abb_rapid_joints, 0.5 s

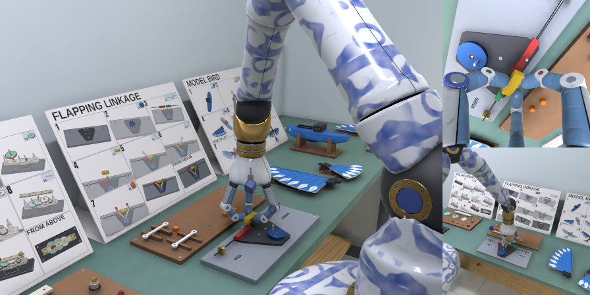R joints -3 36 -20 112 21 35 -50, 478 -100 38, 0 0 -100, 95 31 0, 17, tips 0 -19 132, 13 8 132, -12 8 132. Torso joints 522. Base. Camera -156 478 485, 74 -59 -32, -62 -79 1
MoveAbsJ [-2.7,36.2,-20.2,112.1,21.3,35.1,-49.7], vmax, fine, tool0;
g_MoveTo 16.6;
Set_thumb [0.0,-19.0,132.1];
Set_index [13.1,7.8,131.8];
Set_middle [-12.4,7.8,131.8];
Set_torso [522.4];
Set_base [0.0,0.0,0.0];

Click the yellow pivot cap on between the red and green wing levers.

MoveAbsJ [-1.5,37.3,-19.1,111.9,22.2,34.5,-50.8], vmax, fine, tool0;
g_MoveTo 1.8;
Set_thumb [0.0,-16.4,131.1];
Set_index [11.8,5.3,130.6];
Set_middle [-11.9,6.8,131.3];
Set_base [0.1,0.0,0.0];
